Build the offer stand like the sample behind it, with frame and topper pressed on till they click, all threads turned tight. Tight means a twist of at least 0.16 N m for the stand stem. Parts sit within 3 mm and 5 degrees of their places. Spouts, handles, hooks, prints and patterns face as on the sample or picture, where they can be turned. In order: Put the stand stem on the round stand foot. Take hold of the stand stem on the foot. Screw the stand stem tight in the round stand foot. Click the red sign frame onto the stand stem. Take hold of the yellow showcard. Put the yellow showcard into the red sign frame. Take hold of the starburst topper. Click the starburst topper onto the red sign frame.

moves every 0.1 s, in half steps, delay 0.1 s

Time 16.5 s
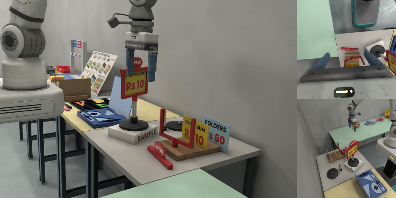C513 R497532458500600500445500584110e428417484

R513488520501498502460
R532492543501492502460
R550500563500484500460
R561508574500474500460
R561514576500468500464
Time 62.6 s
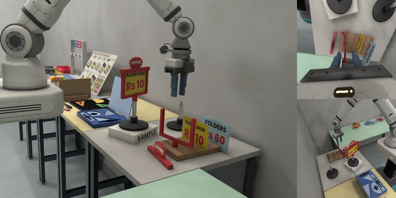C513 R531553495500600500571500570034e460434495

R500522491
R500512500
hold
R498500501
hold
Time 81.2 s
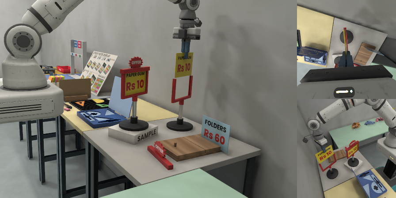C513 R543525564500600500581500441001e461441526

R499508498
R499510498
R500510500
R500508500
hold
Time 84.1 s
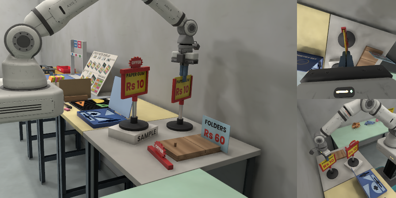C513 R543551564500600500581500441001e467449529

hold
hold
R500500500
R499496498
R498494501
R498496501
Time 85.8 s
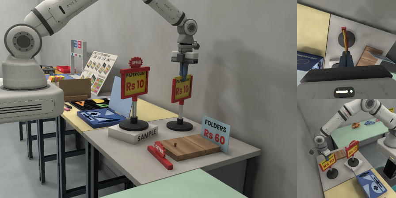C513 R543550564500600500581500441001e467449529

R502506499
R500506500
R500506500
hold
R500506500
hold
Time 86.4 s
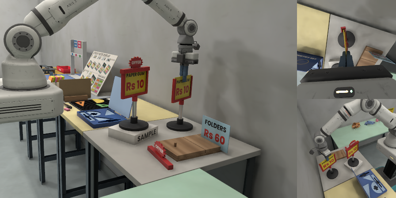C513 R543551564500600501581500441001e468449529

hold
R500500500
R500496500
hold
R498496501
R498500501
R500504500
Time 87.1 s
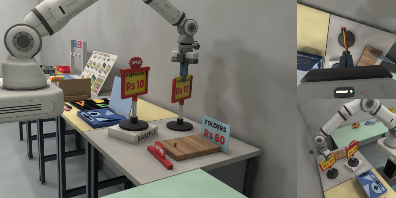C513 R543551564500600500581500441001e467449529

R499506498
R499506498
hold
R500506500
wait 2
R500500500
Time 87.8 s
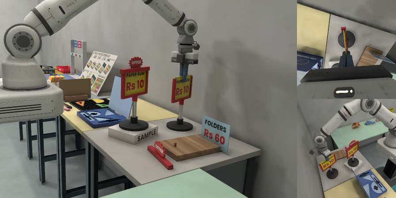C513 R543551564500600501581500441001e467449529

R500496500
hold
R497496499
R497500499
R500504500
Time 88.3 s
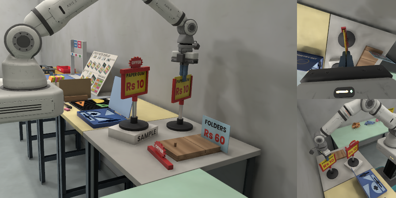C513 R543551564500600500581500441001e467449529

R500506500
R500506500
hold
R500506500
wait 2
R500504500
R500500500
hold
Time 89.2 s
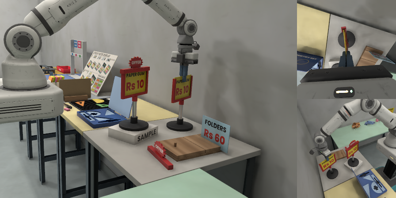C513 R543551564500600500581500441001e467449529

hold
R500500500498500501511
hold
hold
hold
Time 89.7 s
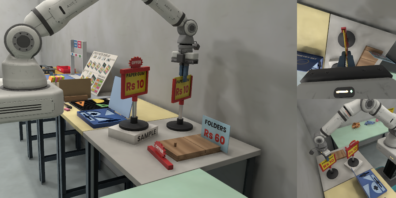C513 R543551564500600500581500441010e468449530

hold
hold
R499486498
R499470498500500500516
R499458498
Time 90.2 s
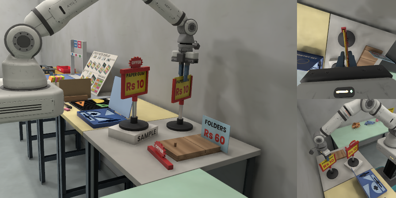C513 R543549564500600500581500441012e467449529

R500456496
R504468474500498500500
R508482448502494499500
R506500419500486500500
R502512401500476500500
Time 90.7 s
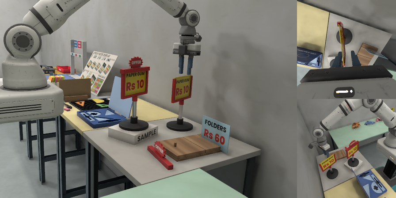C513 R544541556500600500582500443028e465445526

R496520395500468500500
R487524395500464500500
R478528394500464500500
R472530396500464500500
R468532401500464500500
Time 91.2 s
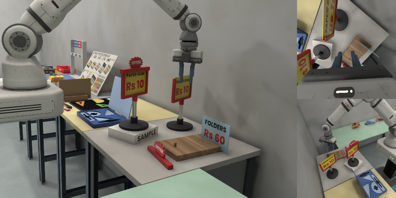C513 R541548528500600500596500470028e464439513

R464532402500464500500
R460536404498464501500
R458538405498464501500
R456540408500464500500
R454542411500464500500
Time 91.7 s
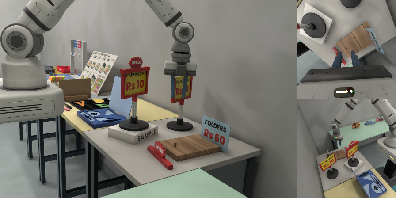C513 R531557502500600500600500503028e462436501

R453548413500464500500
R455554417498464501500
R460562424498466501500
R465570435500472500500
R476570454500482500500
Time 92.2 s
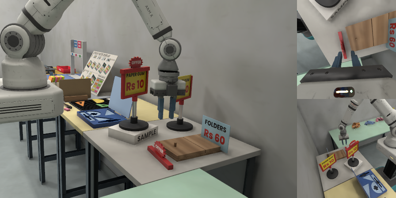C513 R519572481500600500594500535028e463438489

R486566473500490500500
R495548489
R498530496
R500512500
hold
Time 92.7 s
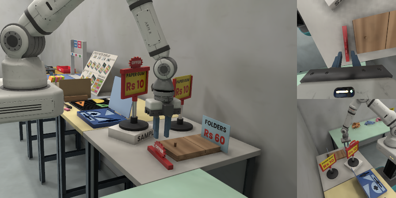C513 R517585475500600500591500541028e470446483

hold
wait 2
R499510503
R499524503
R499542503
R500552500
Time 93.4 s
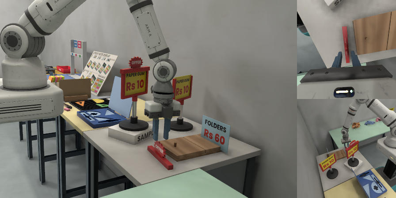C513 R516587476500600500591500541028e472447483

R498550501
R498542501
R500528500
R502516499
R500508500
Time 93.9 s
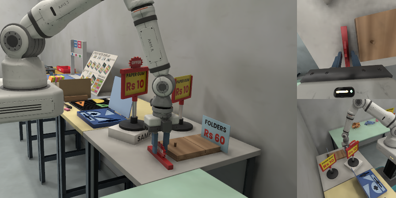C513 R516599476500600500591500541028e478456482

hold
hold
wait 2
R497502499
R497504499498500501496
hold
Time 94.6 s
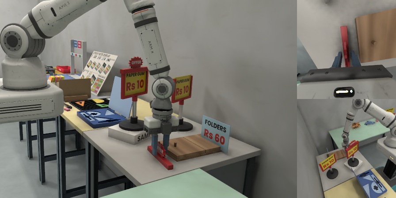C513 R516600476500600500591500541028e478457482

hold
R500500500500500500496
hold
R500500500500500500496
hold
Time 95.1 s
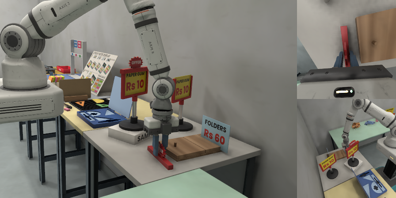C513 R516601476500600500591500541016e479457482

R500500500500500500496
hold
R500500500500500500497
hold
R500500500500500500497
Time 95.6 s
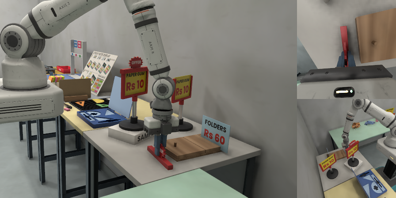C513 R516601476500600500591501541008e479457482

hold
hold
R498498501
R498486501
R501468502
R506442508500504500500
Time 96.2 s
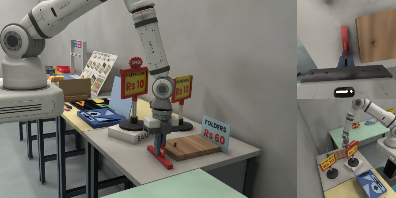C513 R516600476500600500591501541004e478456483

R508420518500510500500
R518410536500518500500
R526410550500526500500
R535418561500530500500
R539424568500532500500
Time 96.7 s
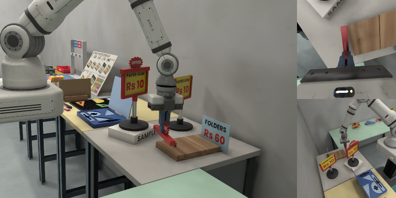C513 R520580483500600499596500529004e469443489

R542432576500532500500
R541436578500532500500
R542440582502532499500
R540444583502532499500
R539446585500532500500
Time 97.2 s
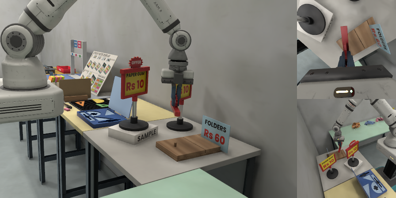C513 R530561503500600499600500500004e464438500

R538448588500532500500
R536450591500534500500
R531452591502534499500
R527454593502532499500
R522454595500532500500
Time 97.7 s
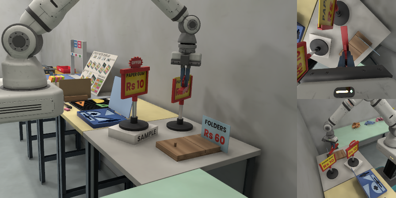C513 R540548527500600499595500469004e464439511

R517456599500532500500
R511460600500530500500
R504466594500524500500
R499474588502518499500
R494488570502510499500
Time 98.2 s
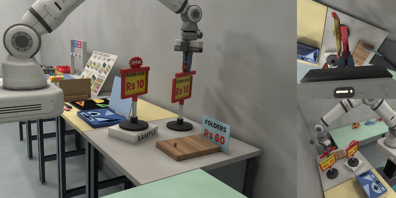C513 R544537553499600499583500445004e464442523

R492502547500504500500
R495512524500502500500
R499516507
R500512500
hold
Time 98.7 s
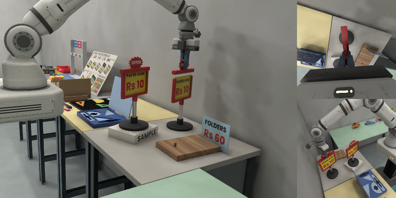C513 R543537564500600500580500441004e464445528

hold
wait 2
R500502500
R500506500
R500510500
R500512500
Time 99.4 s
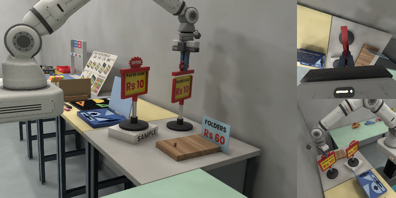C513 R543539564500600500581500441004e464445528

R500512500
R497512499
R497512499
R500512500
hold
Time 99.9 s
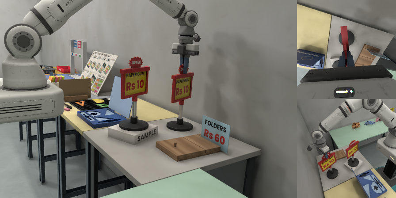C513 R543542564500600500581500441004e465446528

R500502500
hold
hold
R500504500
R500508500
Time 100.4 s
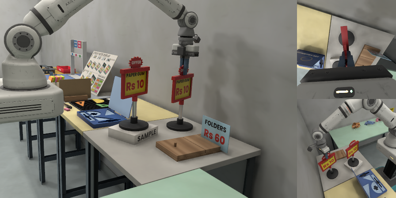C513 R543543564500600500581500441004e465446529

R499512498
R500516500
hold
R500516500
hold
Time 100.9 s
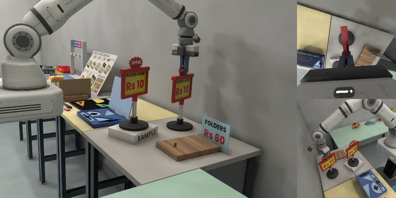C513 R543543564500600500581500441004e466447529

hold
R500522500
R500528500
R500532500
R500536500
R500538500
hold
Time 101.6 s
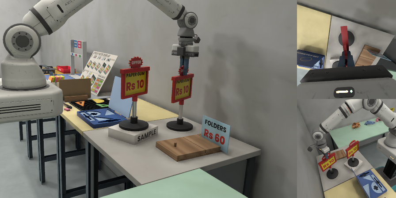C513 R543543564501600500581500441004e466447529

hold
R500520500499500503490
R500506500501500502510
R500502500
R497502499500500500500
hold
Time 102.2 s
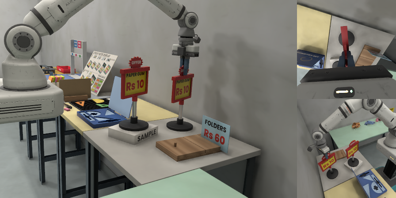C513 R543543564500600500581500441010e465447529

hold
hold
hold
R502488499
R502470499500500500540
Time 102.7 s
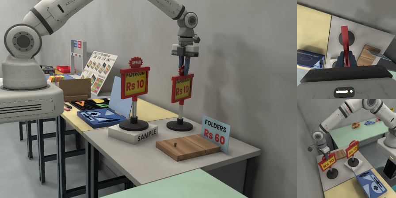C513 R543543564500600500581500441014e465446529

R500446500500500500540
R497434499500500500540
R498430501500500500540
R500434500500500500540
R500452500498500501540
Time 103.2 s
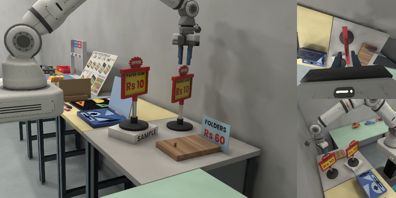C513 R543530564500600500581500441034e462442527

R500468500500500500540
R500486500500500500540
R499494498500500500540
R500500500500500500540
hold
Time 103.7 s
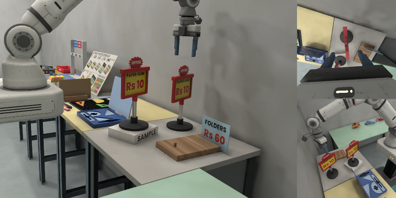C513 R543522564500600500581500441079e460440526

hold
hold
hold
hold
hold
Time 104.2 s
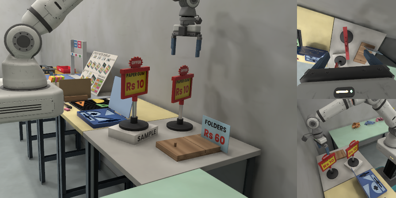C513 R543522564500600500581500441110e461441526

hold
hold
hold
hold
hold
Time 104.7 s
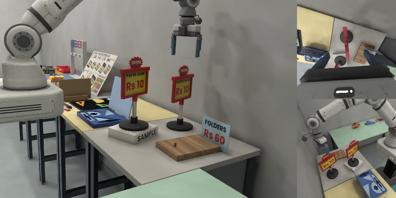C513 R543522564500600500581500441110e461441526

hold
hold
hold
hold
hold
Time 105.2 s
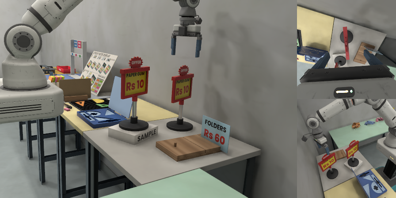C513 R543522564500600500581500441110e461441526

done
